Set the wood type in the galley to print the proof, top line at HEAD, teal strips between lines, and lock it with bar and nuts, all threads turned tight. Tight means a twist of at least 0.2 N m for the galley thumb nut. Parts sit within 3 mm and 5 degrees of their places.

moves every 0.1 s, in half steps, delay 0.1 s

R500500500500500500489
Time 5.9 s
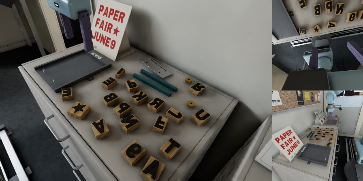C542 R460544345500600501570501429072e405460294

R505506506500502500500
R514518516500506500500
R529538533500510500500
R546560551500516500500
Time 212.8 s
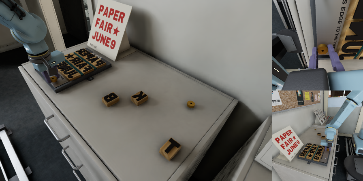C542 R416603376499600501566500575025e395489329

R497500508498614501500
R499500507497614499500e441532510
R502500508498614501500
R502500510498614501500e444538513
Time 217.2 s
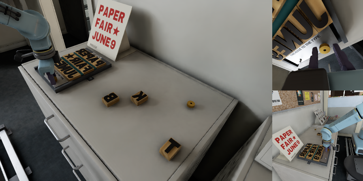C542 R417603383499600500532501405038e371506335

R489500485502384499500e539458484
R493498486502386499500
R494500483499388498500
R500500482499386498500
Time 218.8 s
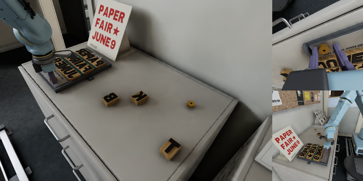C542 R421603375500600500437500577038e414486327

R501500502501488502500
hold
hold
R498500501500500500480
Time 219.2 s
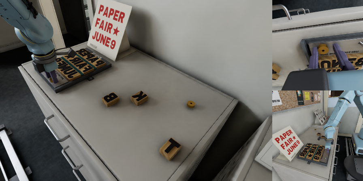C542 R421603376499600501424499565038e416486327

hold
hold
hold
hold
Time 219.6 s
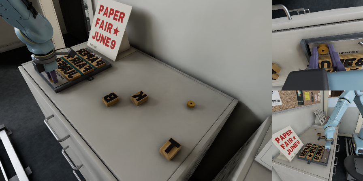C542 R421603376499600501424499565026e416487327

hold
R497500499500516500500
R496500497500542500490
R494500496500570500500
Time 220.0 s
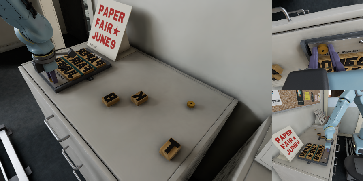C542 R421603376499600501430499571026e416486327

R491500495500596500500
R489500496500608500500
R488500499500612500500e446504503
R489500501500610500500e443508505
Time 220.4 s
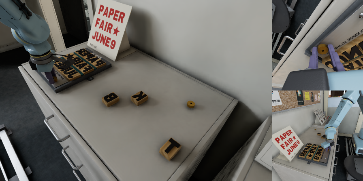C542 R419603375500600501484499599025e408486328

R490500502500612500500e443510505
R491500504500612500500e443514507
R494500505500610500500e443518507
R494500507498614501500e444522509
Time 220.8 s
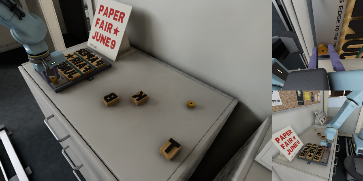C542 R416603376499600501570500571025e396489329

R497500508498612501500e444524509
R499500507498612501500
R502500508498612501500
R503500507498614501500e446536512
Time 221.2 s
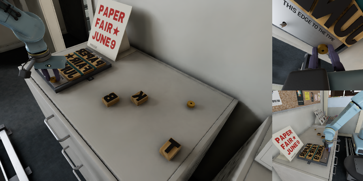C542 R416603379499600501600501494025e384494331

R505500506498612501500e448540511
R507500506498612501500e452542512
R508500503498610501500e457542512
R510500502498610501500
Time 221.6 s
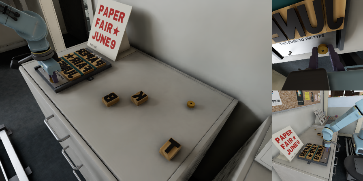C542 R417603381500600501562501421025e373502333

R509500500498612501500
R510500498498610501500e466548512
R510500498501610502500e466552512
R509500496500610500500
